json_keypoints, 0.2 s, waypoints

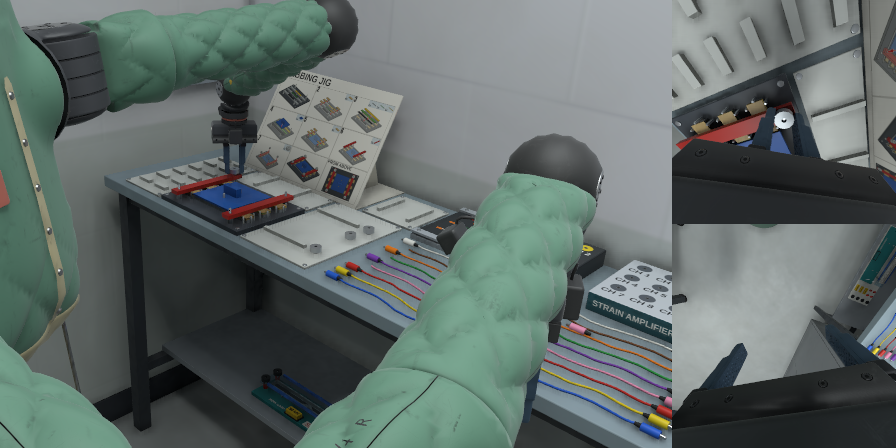R 721 -6 1072, 0 0 -100, 0 100 0, 110. L 74 1053 873, 0 0 -100, 92 39 0, 24. Base. Camera 636 -672 1500, -15 91 -39, 98 19 5
{"right": {"points": [721.3, -6.3, 1192.3, 721.1, -71.3, 1072.3, 721.1, 58.7, 1072.3]}, "left": {"points": [73.5, 1053.3, 992.6, 93.9, 1061.3, 872.6, 53.3, 1044.1, 872.6]}, "base": [0.0, 0.0, 0.000]}

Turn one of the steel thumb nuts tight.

{"right": {"points": [721.4, -6.4, 1192.2, 721.2, -71.4, 1072.2, 721.2, 58.6, 1072.3]}, "left": {"points": [73.8, 1053.1, 992.7, 89.7, 1055.0, 872.7, 57.6, 1051.9, 872.7]}}
